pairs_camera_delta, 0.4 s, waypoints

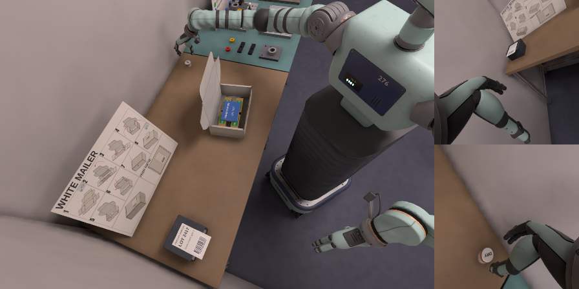R -162 -470 1164, 12 44 89, -99 -4 15, 52, tips 12 7 104, 18 72 106, 3 72 105. L 327 272 646, 7 45 89, 94 -33 10, 81, tips 13 10 103, 18 -89 104, 3 -89 105. Base. Camera 896, -12 -44 -89

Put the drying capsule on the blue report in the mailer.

R: position x=+3 y=+32 z=+57 rotation rx=+0.1 ry=+0.0 rz=+0.0 thumb thumb_x=+0 thumb_y=+0 thumb_z=+0 index index_x=+0 index_y=+0 index_z=+0 middle middle_x=+0 middle_y=+0 middle_z=+0 | L: position x=+0 y=+0 z=+0 rotation rx=+0.1 ry=+0.0 rz=+0.0 thumb thumb_x=+0 thumb_y=-1 thumb_z=+0 middle middle_x=+0 middle_y=+0 middle_z=+0 | base forward=+0 left=+0 turn_left=+0.0
